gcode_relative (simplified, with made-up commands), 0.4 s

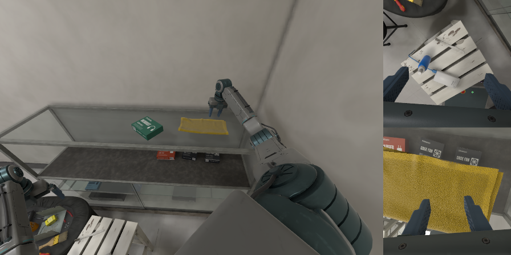R 585 -675 1121, 18 2 -98, -53 -84 -11, 48. L 724 239 991, 0 0 -100, 0 -100 0, 110. Camera 120 -60 1617, 58 -52 -62, -67 -75 0

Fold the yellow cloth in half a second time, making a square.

T1 G91 G1 X-32.7 Y-23.2 Z-5.8 A1.4 B1.8 C-10.5 S48.4
